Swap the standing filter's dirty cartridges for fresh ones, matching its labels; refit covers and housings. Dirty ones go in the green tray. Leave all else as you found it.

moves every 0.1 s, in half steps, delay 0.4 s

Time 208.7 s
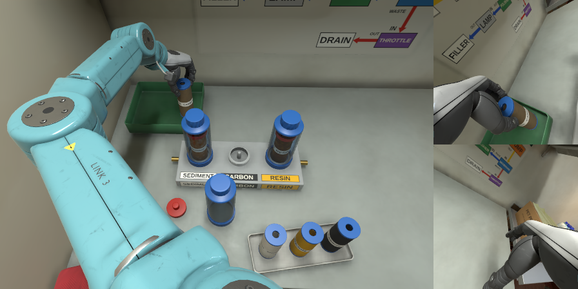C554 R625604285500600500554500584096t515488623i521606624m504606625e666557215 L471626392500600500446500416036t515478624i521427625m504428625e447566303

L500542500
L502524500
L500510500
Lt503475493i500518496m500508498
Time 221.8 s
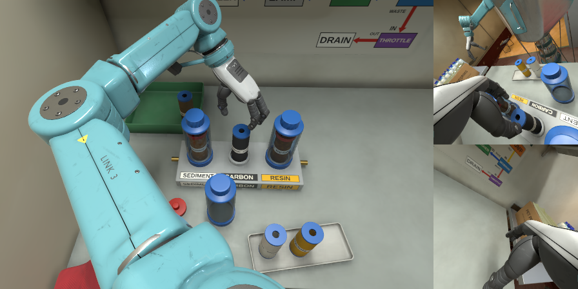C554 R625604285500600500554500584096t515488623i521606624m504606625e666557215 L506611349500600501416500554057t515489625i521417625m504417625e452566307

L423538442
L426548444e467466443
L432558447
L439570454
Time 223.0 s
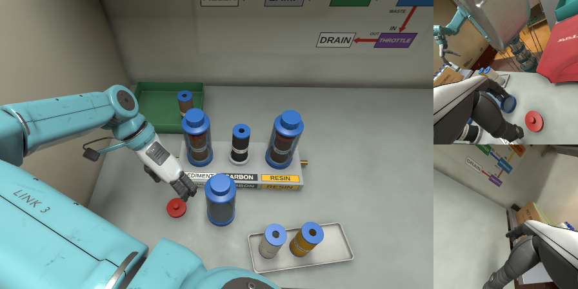C554 R625604285500600500554500584096t515488623i521606624m504606625e666557215 L467639319500600500416500554070t515495625i522411626m504411625e430550281

hold
hold
hold
hold
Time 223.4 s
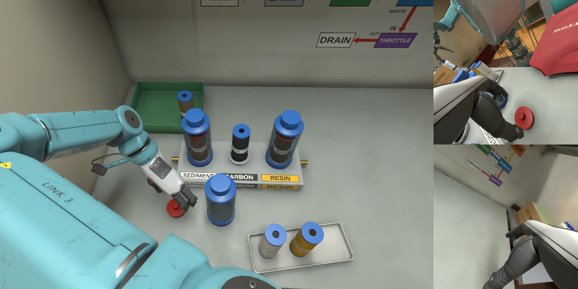C554 R625604285500600500554500584096t515488623i521606624m504606625e666557215 L466650318500600500416500554070t515495625i522411626m504411625e432554285

L500508500
L500518500
L500532500
L500544500t500498500i500502500m500503500
L500550500t500495500i500505500m500505500
L500548500
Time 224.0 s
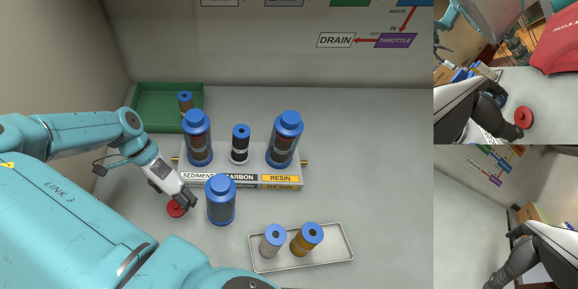C554 R625604285500600500554500584096t515488623i521606624m504606625e666557215 L466651318500600500416500554070t515495625i522411626m504411625e432555286

L500536498t500494500m500502500
L500524500t500499500i500502500m500502500
L500514500t500495500i500507500m500507500
Lt500491500i500512500m500512500
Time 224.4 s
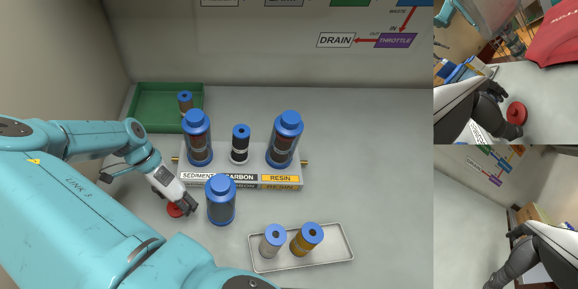C554 R625604285500600500554500584096t515488623i521606624m504606625e666557215 L466659319500600500416500554066t515494625i521413625m504413625e435559289

L500502500t500489500i500511500m500511500
Lt500493499i499504499m500501499
Lt501483497i499509498m500501499
Lt502474494i499515497m500505498
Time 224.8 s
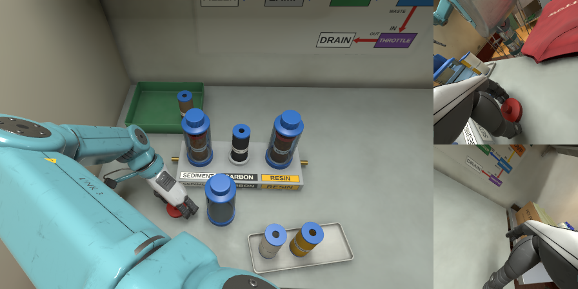C554 R625604285500600500554500584096t515488623i521606624m504606625e666557215 L466665318500600500416500554057t515489625i521418626m504417625e436563292

L500498500
L500488500t502474494i499520496m501510498
L502474500
L504448500
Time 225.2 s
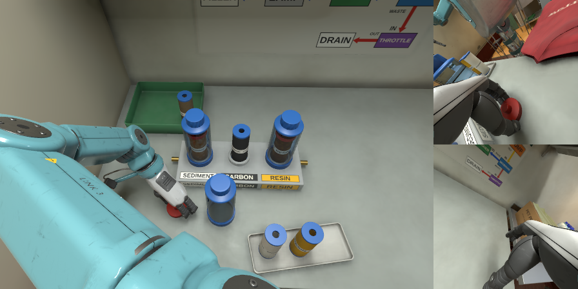C554 R625604285500600500554500584096t515488623i521606624m504606625e666557215 L466665318500600500416500554047t515484624i521422625m504423625e436563292

L505422505
L511406509
L518398514
L526396521
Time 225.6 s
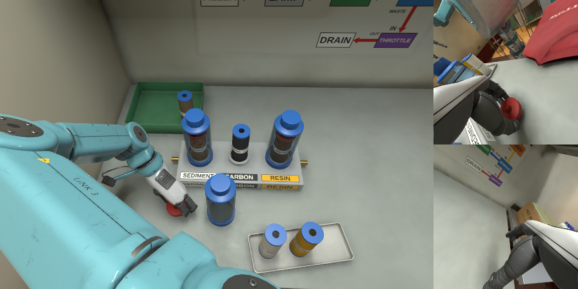C554 R625604285500600500554500584096t515488623i521606624m504606625e666557215 L466661318500600500416500554045t515483624i521422625m504423625e436561291

L533398526
L539402529
L544406534
L553414541
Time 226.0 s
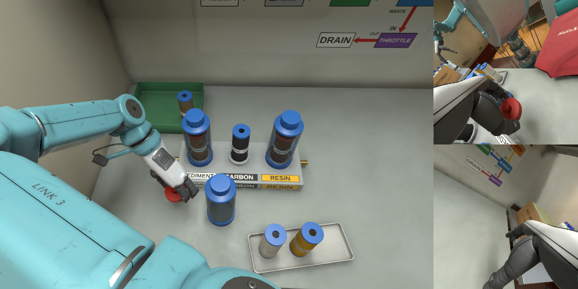C554 R625604285500600500554500584096t515488623i521606624m504606625e666557215 L469641321500600501416500554045t515483624i521422625m504423625e431553284

L561422548
L570436553
L577452560
L583476563
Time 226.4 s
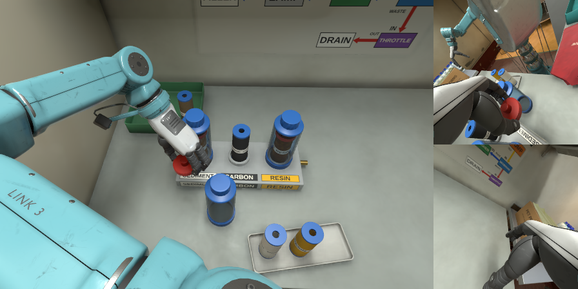C554 R625604285500600500554500584096t515488623i521606624m504606625e666557215 L478620327500600501416500554045t515483624i521423625m504424625e431550283

L583498565e569542573
L575522558e569532563
L563536548
L540536531
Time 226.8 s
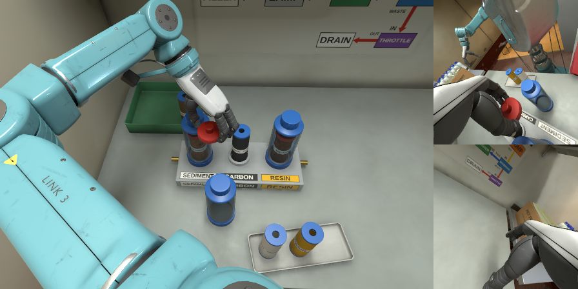C554 R625604285500600500554500584096t515488623i521606624m504606625e666557215 L491608338500600500416500554045t515483624i521423625m504424625e438557294

L522526517
L507514505
hold
hold
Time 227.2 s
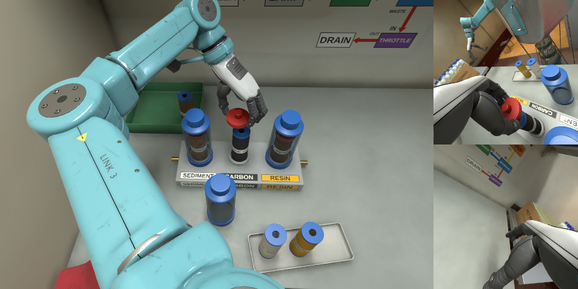C554 R625605285500600500554500584096t515488623i521606624m504606625e666557215 L508612351500600500416500554045t515483624i521423625m504424625e452565307

L500500500
hold
hold
L502510498505500507500
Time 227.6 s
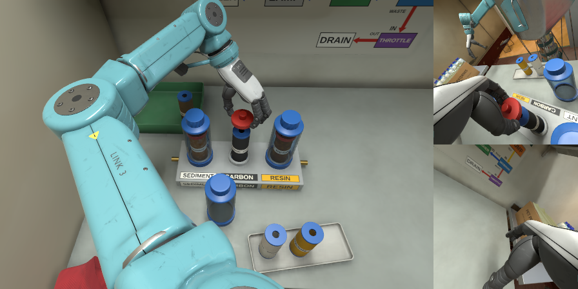C554 R625604285500600500554500584096t515488623i521606624m504606625e666557215 L510615352500600500416500554045t515483624i521423625m504424625e455567309

L506520497510500515500
L509528495512500520500
L509530495512500520500
L506528497510500515500
L504522497509500511500
L502514498505500507500
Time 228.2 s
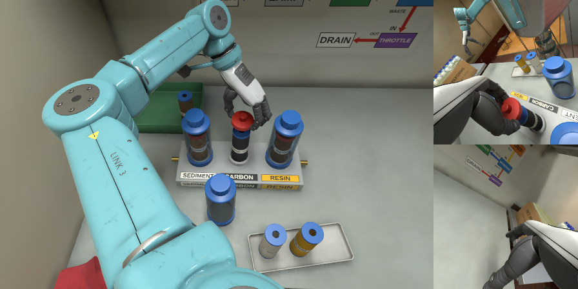C554 R625604285500600500554500584096t515488623i521606624m504606625e666557215 L510617352495600504416493554045t515483624i521423625m504424625e455567309

L500508500
L498504502
L496502503
L494500503
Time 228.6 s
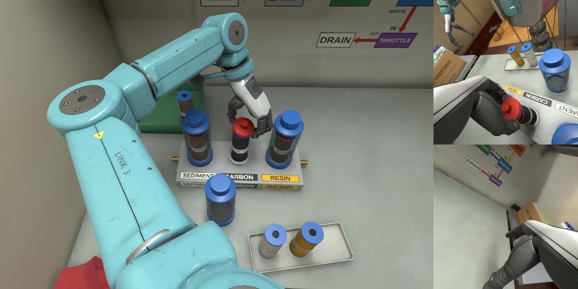C554 R625604285500600500554500584096t515488623i521606624m504606625e666557215 L511623351483598511418479553045t515483624i521423625m504424625e455568309

L494500503498500498500
L496500503493500491500
L496504503488500482500
L494508503487500478500
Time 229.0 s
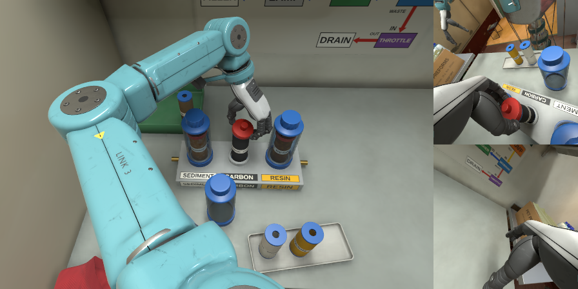C554 R625604285500600500554500584096t515488623i521606624m504606625e666557215 L510624352482598512418478553045t515483624i521423625m504424625e455568309

L494508503487500478500
L498510502490500485500
L502514498495500493500
L502516498498500498500
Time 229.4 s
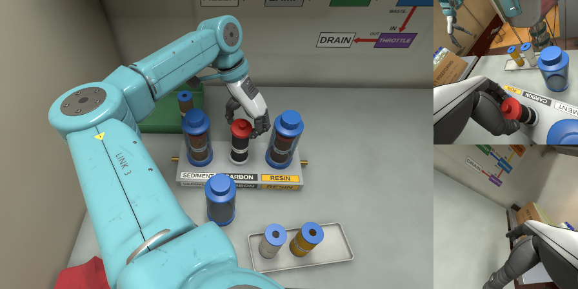C554 R625604285500600500554500584096t515488623i521606624m504606625e666557215 L510624352488599508417486554045t515483624i521422625m504423625e455569309

L500518498
L500518500
Li500517497m500507499
hold
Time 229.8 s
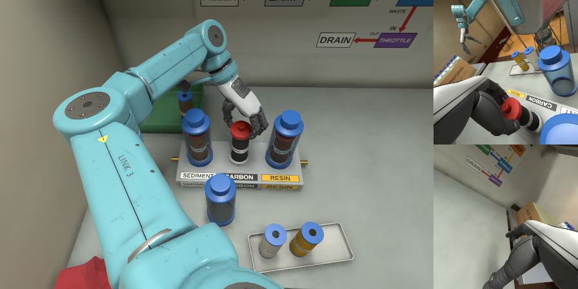C554 R625604285500600500554500584096t515488623i521606624m504606625e666557215 L509626352500600500416500554045t515483624i521423625m504424625e456570309

hold
hold
L498508498
L498504498t502479496i499513498m500505499
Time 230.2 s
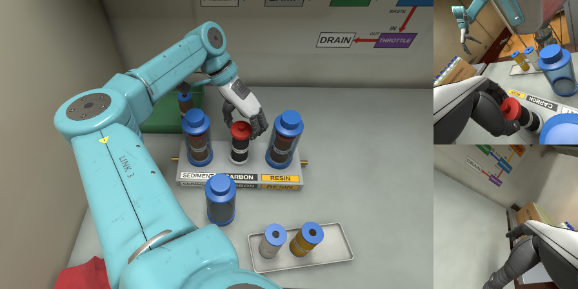C554 R625604285500600500554500584096t515488623i521606624m504606625e666557215 L510627352501600500416501554045t515484624i521424625m504425624e456571309

Lt501493500i500505500m500502500
L500504500t500501500i500499500m500499500
Lt500501500i500499500m500499500
Lt500501500i500498500m500498500
Lt500502500i500498500m500498500
Lt500505500i500494500m500494500
Lt501506500i500493500m500493500
Lt501504500i499496500
